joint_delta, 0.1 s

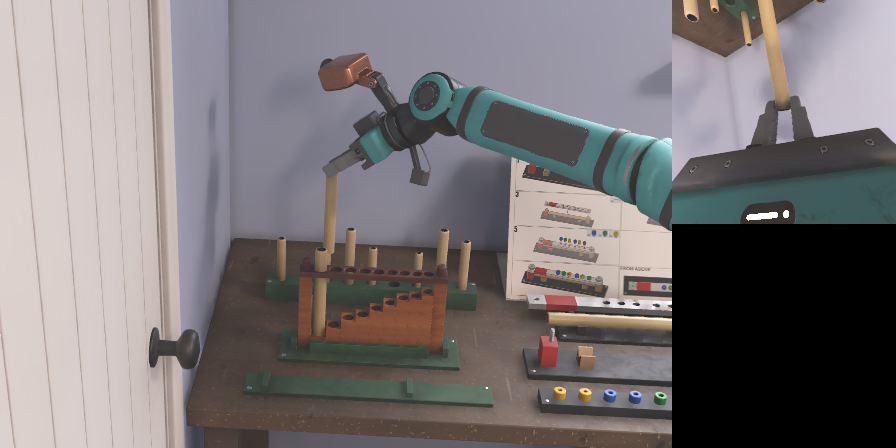R joints 32 8 84 30 43 -39, 810 -376 314, 78 -9 -62, 11 99 0, 18. Camera 376 1211 1008, 23 -87 -44, -96 -28 3

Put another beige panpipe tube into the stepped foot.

R478460527473504537482
